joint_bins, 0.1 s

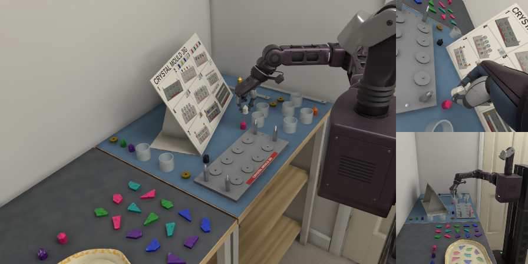R joints 79 78 -77 110 96 -56 -15, 459 -273 96, 1 -1 -100, 71 70 0, 6, tips 13 26 105, 13 51 106, 6 38 52, -8 35 47, -18 35 43. Torso joints 618. Base. Camera -2 722 759, 46 -69 -57, -85 -52 -6

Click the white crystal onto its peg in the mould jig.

125 126 127 137 126 129 126 0 128 128 128 128 128 128 128 128 128 128 128 128 128 128 128 128 128 128 128
